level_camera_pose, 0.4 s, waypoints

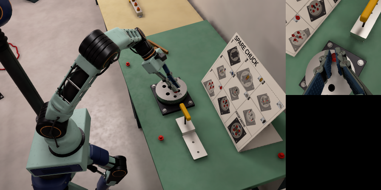R 36 896 832, 53 80 -28, -48 0 -88, 12. Base. Camera 1015, -9 75 66, 99 12 0
R509724458553580472452500412012 B500500500

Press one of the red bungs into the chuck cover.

R512728465554580473454501411000
